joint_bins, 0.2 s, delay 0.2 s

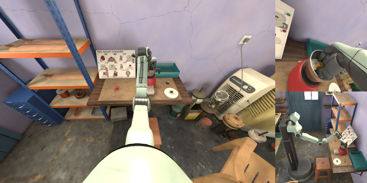R joints 3 56 78 -22 -94 22, 846 -108 200, 10 -8 -99, 82 -56 13, 28, tips 19 33 149, 31 79 150, 8 80 150, -14 48 79. Torso joints 464. Base. Head 0 46. Camera 110 0 665, 69 0 -72, 0 -100 0

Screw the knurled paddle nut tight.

142 132 118 180 131 73 61 128 128 128 128 128 128 128 128 128 128 128 128 128 128 128 128 128 128
